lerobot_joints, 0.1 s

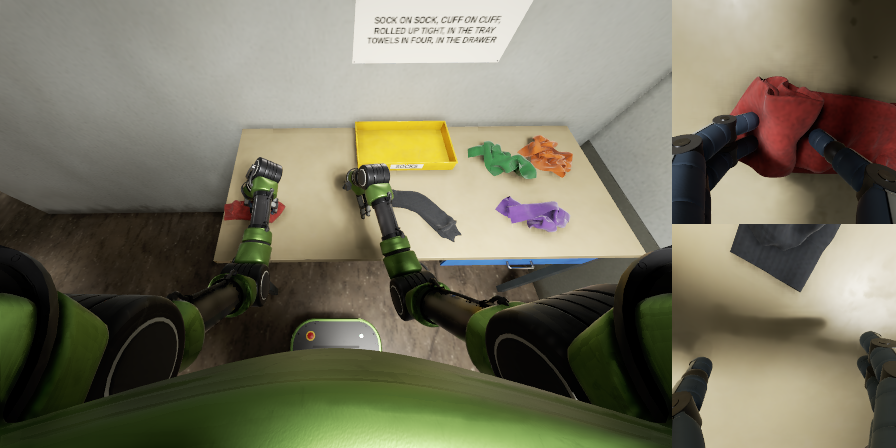R joints -14 14 86 13 -62 161, 604 -72 877, 0 0 -100, -86 -51 0, 126, tips 0 -75 145, 12 74 147, -12 74 147. L joints -1 18 78 -39 -94 -94, 577 277 854, -1 -2 -100, 4 100 -2, 44, tips 0 31 146, 12 -30 146, -12 -30 147. Torso joints 688. Base. Head 0 63. Camera 98 0 1674, 45 0 -89, 0 -100 0
{"right_j1.pos": -13.6, "right_j2.pos": 14.4, "right_j3.pos": 86.1, "right_j4.pos": 12.5, "right_j5.pos": -62.2, "right_j6.pos": 160.7, "right_grip.pos": 100, "right_thumb_x.pos": 0.0, "right_thumb_y.pos": -74.9, "right_thumb_z.pos": 145.3, "right_index_x.pos": 11.5, "right_index_y.pos": 74.3, "right_index_z.pos": 146.6, "right_middle_x.pos": -11.5, "right_middle_y.pos": 74.1, "right_middle_z.pos": 146.5, "left_j1.pos": -1.1, "left_j2.pos": 17.5, "left_j3.pos": 78.2, "left_j4.pos": -38.7, "left_j5.pos": -93.9, "left_j6.pos": -94.4, "left_grip.pos": 35, "left_thumb_x.pos": 0.0, "left_thumb_y.pos": 31.1, "left_thumb_z.pos": 145.5, "left_index_x.pos": 11.5, "left_index_y.pos": -30.2, "left_index_z.pos": 146.4, "left_middle_x.pos": -11.5, "left_middle_y.pos": -30.4, "left_middle_z.pos": 146.9, "t1.pos": 688.1, "forward.pos": 0.0, "left.pos": 0.0, "turn_left.pos": 0.0, "pan.pos": 0.0, "tilt.pos": 63.0}

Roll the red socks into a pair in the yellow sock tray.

{"right_j1.pos": -13.6, "right_j2.pos": 14.4, "right_j3.pos": 86.1, "right_j4.pos": 12.5, "right_j5.pos": -62.2, "right_j6.pos": 160.7, "right_grip.pos": 100, "right_thumb_x.pos": 0.0, "right_thumb_y.pos": -75.1, "right_thumb_z.pos": 145.7, "right_index_x.pos": 11.5, "right_index_y.pos": 74.2, "right_index_z.pos": 146.6, "right_middle_x.pos": -11.5, "right_middle_y.pos": 74.2, "right_middle_z.pos": 146.4, "left_j1.pos": -1.1, "left_j2.pos": 17.4, "left_j3.pos": 78.1, "left_j4.pos": -39.7, "left_j5.pos": -93.6, "left_j6.pos": -94.3, "left_grip.pos": 35, "left_thumb_x.pos": 0.0, "left_thumb_y.pos": 31.2, "left_thumb_z.pos": 145.5, "left_index_x.pos": 11.5, "left_index_y.pos": -30.2, "left_index_z.pos": 147.1, "left_middle_x.pos": -11.5, "left_middle_y.pos": -30.1, "left_middle_z.pos": 147.0, "t1.pos": 688.1, "forward.pos": -0.2, "left.pos": 0.1, "turn_left.pos": 0.0, "pan.pos": 0.1, "tilt.pos": 63.0}
